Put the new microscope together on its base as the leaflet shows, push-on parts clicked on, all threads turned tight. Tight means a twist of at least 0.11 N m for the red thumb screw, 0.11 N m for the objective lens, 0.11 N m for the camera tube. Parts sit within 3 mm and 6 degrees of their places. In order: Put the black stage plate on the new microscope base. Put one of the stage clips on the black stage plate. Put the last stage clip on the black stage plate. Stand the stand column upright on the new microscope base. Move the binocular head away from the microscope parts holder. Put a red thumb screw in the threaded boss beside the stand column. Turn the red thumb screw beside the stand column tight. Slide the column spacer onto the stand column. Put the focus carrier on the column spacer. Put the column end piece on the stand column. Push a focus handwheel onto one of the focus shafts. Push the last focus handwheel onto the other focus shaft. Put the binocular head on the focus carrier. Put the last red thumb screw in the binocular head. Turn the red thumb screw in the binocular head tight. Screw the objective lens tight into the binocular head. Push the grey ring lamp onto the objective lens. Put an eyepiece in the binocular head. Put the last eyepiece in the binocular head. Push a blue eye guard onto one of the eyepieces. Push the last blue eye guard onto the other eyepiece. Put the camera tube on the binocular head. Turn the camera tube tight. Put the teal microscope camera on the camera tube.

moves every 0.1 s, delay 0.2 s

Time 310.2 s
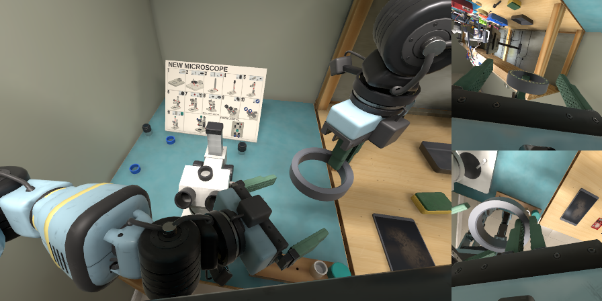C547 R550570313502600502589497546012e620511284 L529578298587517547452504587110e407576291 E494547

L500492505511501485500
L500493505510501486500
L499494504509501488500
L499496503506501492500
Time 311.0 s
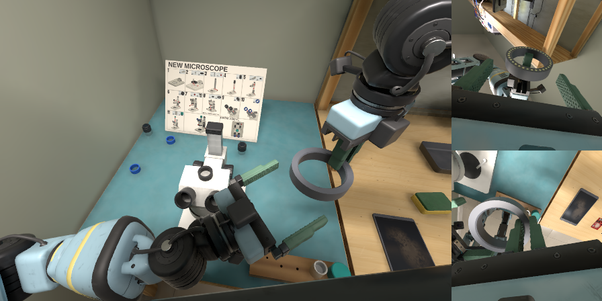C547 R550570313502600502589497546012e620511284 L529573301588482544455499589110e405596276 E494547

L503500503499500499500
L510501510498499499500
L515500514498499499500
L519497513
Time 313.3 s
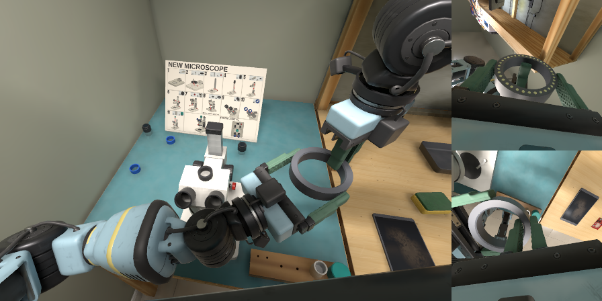C547 R550570313502600502589497546029e620511284 L541572309587482546454502589099e417595282 E494547

hold
hold
R500496500e499495498
R500488499
R499480499
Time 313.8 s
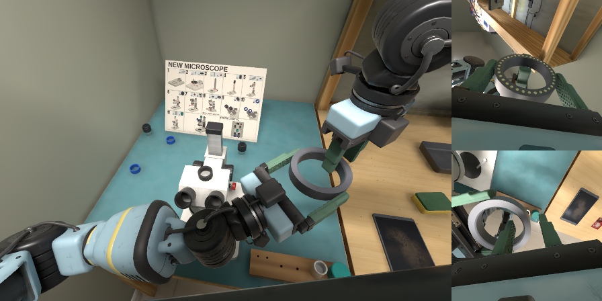C547 R550570313502600502589498546042e620510284 L541572309587482546454502589099e417595281 E494547

R499475499
R500475500
R500480500
R500488499
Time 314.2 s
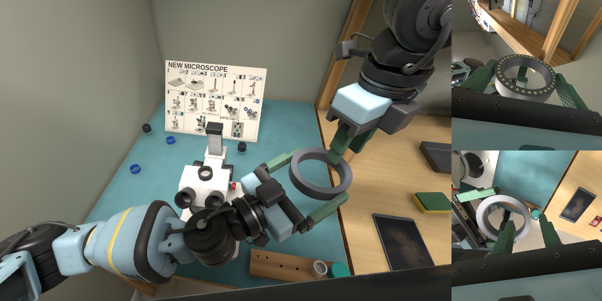C547 R549560313502600502589498546042e619507282 L541572309587482546454502589099e417595282 E494547

R500495500
hold
hold
hold
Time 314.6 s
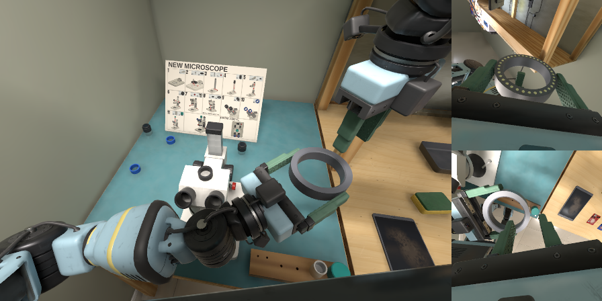C547 R549556313502600502589498546042e619506282 L541572309587482546454502589099e417595282 E494547

Le499497502
Le498487509
Le497478515
Le497474518
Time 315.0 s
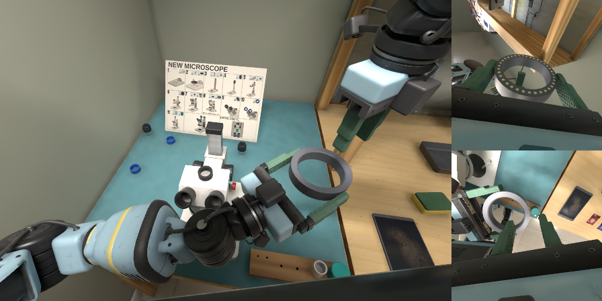C547 R549556313502600502589498546042e619506282 L541572309587482546454502589099e416593283 E494547

Le499472519
Le500471519
L501500500e502469518
Le504467517
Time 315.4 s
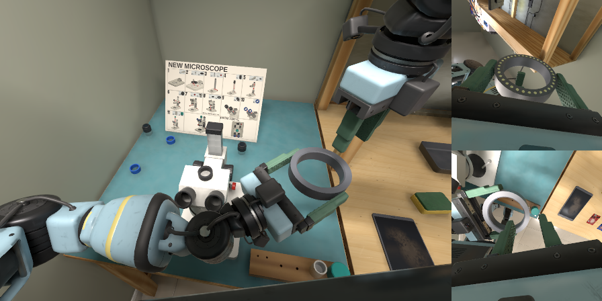C547 R549556313502600502589498546042e619506282 L541572309587482546454502589099e416582291 E494547

Le505465516
Le504475511
hold
hold
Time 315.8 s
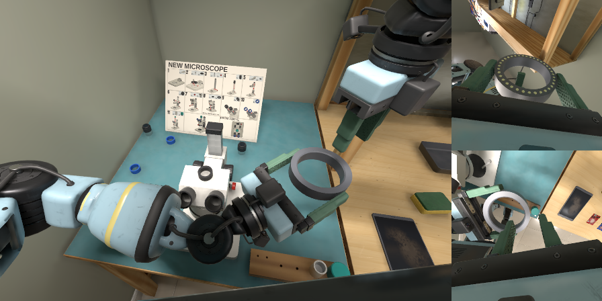C547 R549556313502600502589498546042e619506282 L541572309587482546454502589099e418569297 E494547

hold
R489500500497503500512e490493506 L501509500500494500500
R479501501494506501500e482491513 L501519500499487501500
R473503501493508501500e477492517 L498526499497484502500
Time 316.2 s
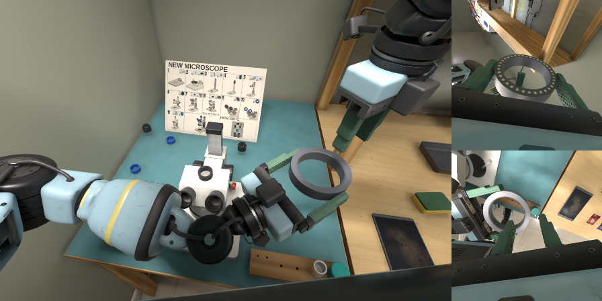C547 R547556313502600500590498544044e617505283 L541573309586482548451502587099e419570297 E494547

R470505501492509501500e475493518 L494529497496484503500
R465511500490510501500e470498523 L490535495494483505500
R459513499489511501500e465500525 L487536494493483506500
R456516499488512500500e461501525 L485538492493484507500
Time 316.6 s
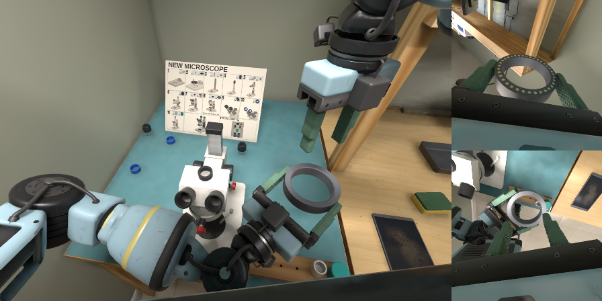C547 R534559314499599487595505531054e606503292 L538587308572490569431504572099e426581294 E494547

R458519501488511500500e462506524 L482540492492485508500
R465517502490509500500 L479541490492485508500
R472515503492508499500 L477541490493485508500
R473516505492508499500 L477537491496487506500
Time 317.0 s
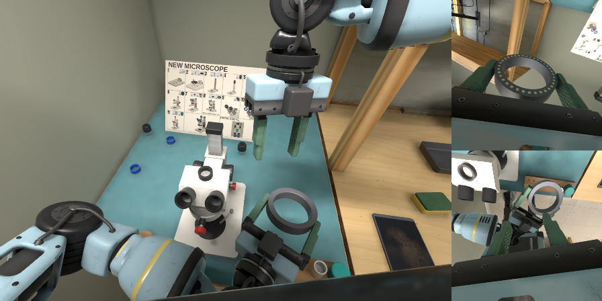C547 R517566314496595470599508515054e590504302 L531604303554506584416502554099e430593286 E494547

R469520507490509499500 L477532492498489505500e498515484
R465525509488510498500 L474530492499490504500e495513486
R462527510488510497500 L471530492501491503500e491513485
R463528507488510497500 L465532491504491501500e481519476
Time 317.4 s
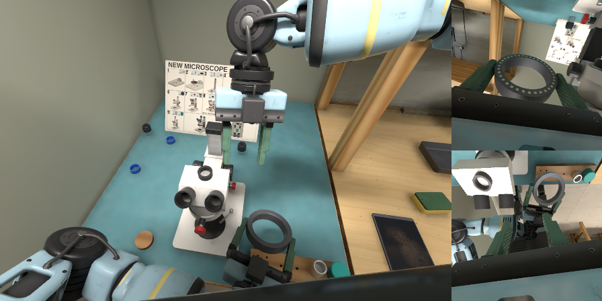C547 R503575317494590457600507500054e575512309 L520619300537514592407497538099e429601279 E494547

R466524505490509497500 L458532492508491499500e473521468
R474519503493507497500 L455531493511493497500e468520464
R482513501495505498500 L454527496513494496500e470513470
R491506501 L459521505512495495500e477505480
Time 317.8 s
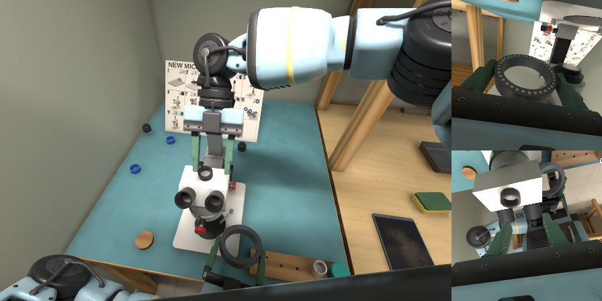C547 R489585320492582444599501486054e559523314 L502633296525503597403495525099e418609266 E494547

R498502501 L466516515511496494500e482503484
L476510524508497495500
L485505531506497497500
L494497541504498498500
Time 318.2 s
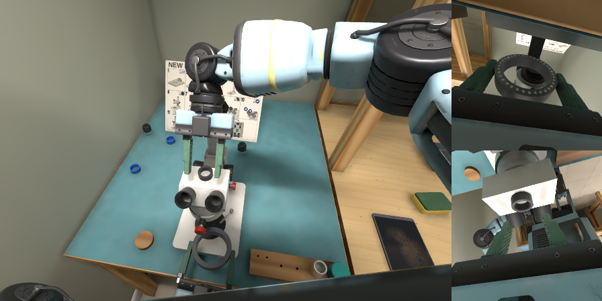C547 R487587320491581443599500484054e556525314 L487640301519486597402499519099e410611260 E494547

R500500500 L500494545502499498500
L502494538501499499500
L503495526e506494512
L502497514
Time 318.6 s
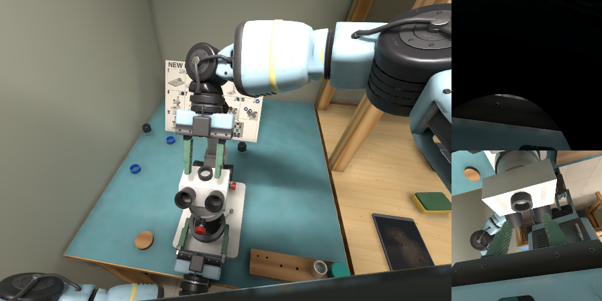C547 R487587320491581443599500484054e557525314 L486639319516481597401500516099e412608265 E494547

R500500501499500500500
hold
hold
hold
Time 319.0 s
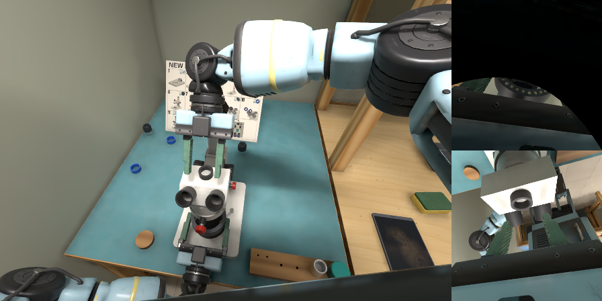C547 R487587320491581442599500484054e556525315 L487640320516485598401500516099e412608266 E494547

hold
R501502502
R502502503
hold
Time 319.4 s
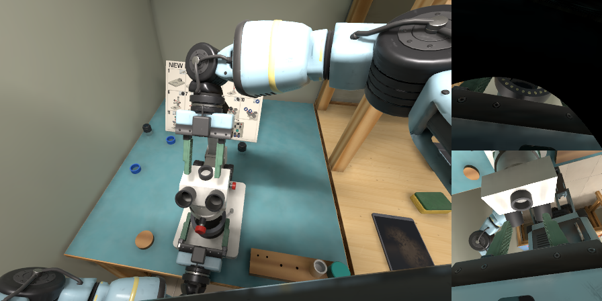C547 R487587320491581442599500484054e557526315 L487640320516485598401500516099e412608266 E494547

hold
R500501502
hold
R500505502500499500500 L503490513506499498500
R500513503 L505483514507498497500
R500518504500499500500 L507477515507497496500
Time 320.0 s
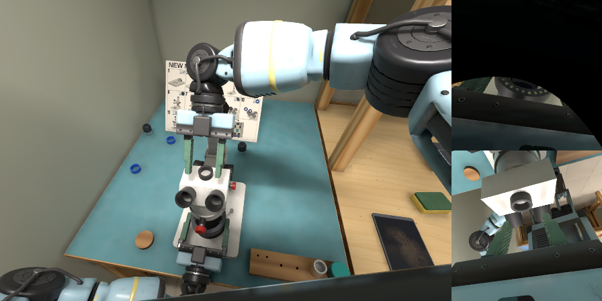C547 R487587320491581442599500484054e556526315 L487640320516485598401500516099e412608266 E494547

R501517503500499500500 L506482509503497498500
R500512500 L502487499
R499505499 L500487498501500499500
R500505499 L499492499501500500500
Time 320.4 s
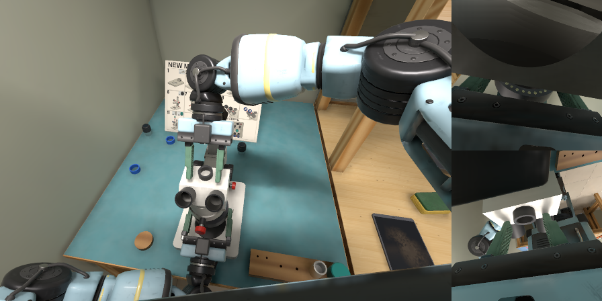C547 R487593321492581442599500486054e555530315 L488631324512478597401503512099e414607268 E494547

L500496501
hold
hold
L500490505
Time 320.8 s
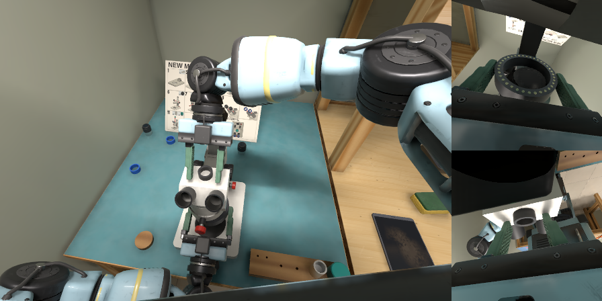C547 R487593321492581442599500486054e555530315 L489630323511478597401504512099e413607268 E494547

L501485509
L501481510e498491510
L502479508
L502481506
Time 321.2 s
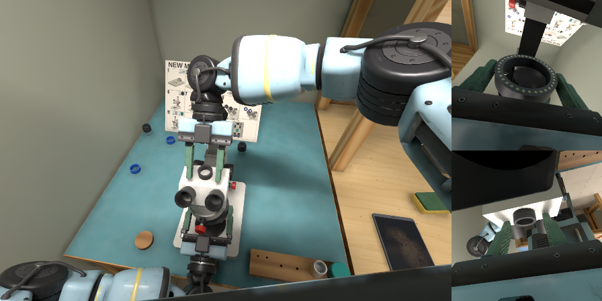C547 R487593321491581442599500486054e555529315 L489629324511480597401504512099e413606269 E494547

hold
hold
L502485504
hold
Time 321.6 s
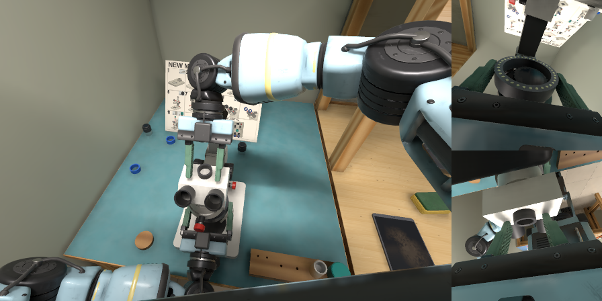C547 R487592321491581442599501486054e556529315 L488627325511481598401506512099e412605269 E494547

R500513498 L502485505
R500515498 L502485506
R500516498 L502484508
R500517498 L502483510
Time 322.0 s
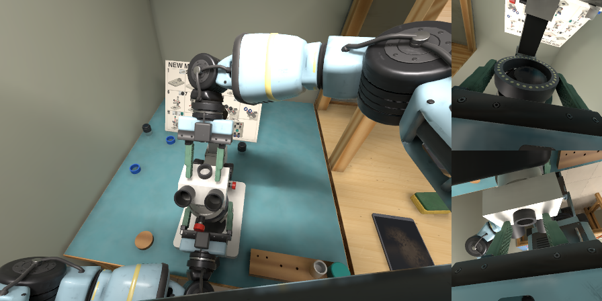C547 R486592321491581442599501486054e555530315 L488627325511481598401506512100e412605270 E494547

R500518498 L502482511
L502481513
hold
hold
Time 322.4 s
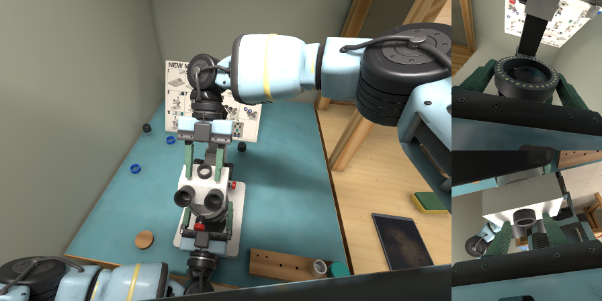C547 R486592322491581441599501486054e555530315 L488626326511481598401505512101e412604271 E494547

hold
L502481512
L501476514
L501478513504499499500
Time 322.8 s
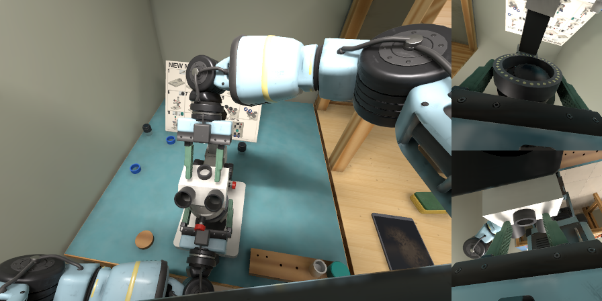C547 R486593321492580441599500487054e554530315 L489625327512480597401504513100e411604271 E494547

hold
L502483511501500500500
L503483511500500502500
L503483511502500504500
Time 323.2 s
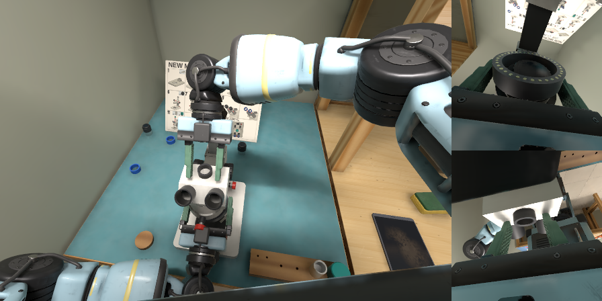C547 R486593322492581442599500486054e554530315 L488623327511479597401505513099e411604271 E494547

L503483510504499504500
L504483509505500502500
L503483509506500501500
L503483509505500500500
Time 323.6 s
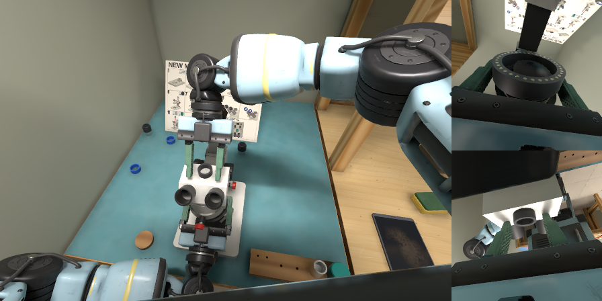C547 R487593322492581442599500486054e555530315 L488623327511479597401504512099e411604271 E494547

hold
hold
R500513497 L503486510503500501500
R500511498 L503489511502500501500
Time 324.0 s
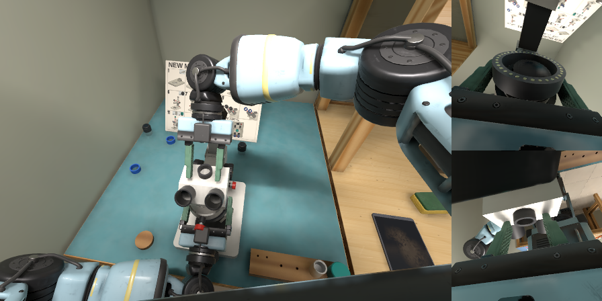C547 R486593322492581442599500486054e555530315 L488623327511478597401504512099e411604271 E494547

R500509499 L503492511
R500507500 L502496511
R500505500 L502498511
R500503501 L501500512
L501500511500501501500e502495507
